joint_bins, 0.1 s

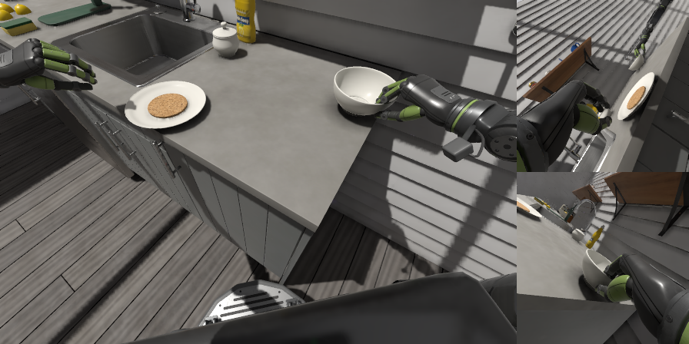R joints 89 107 -92 129 77 -12 12, 435 -358 43, 60 21 -77, 73 26 63, 0, tips 16 39 125, 21 52 126, 5 51 124, -12 55 121, -27 66 109. L joints 88 43 -85 30 -8 91 70, 609 289 83, 35 -70 -62, 14 69 -71, 15, tips 15 -32 124, 24 -61 126, 6 -62 125, -10 -40 66, -21 -39 60. Torso joints 293. Camera 94 -14 343, 59 -11 -80, -18 -98 0

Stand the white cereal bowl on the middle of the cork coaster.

130 127 132 129 126 123 134 0 128 128 128 128 128 128 128 128 128 128 128 128 128 128 128 128 128 128 128 128 128 128 40 128 128 128 128 128 128 128 128 128 128 128 128 128 128 128 128
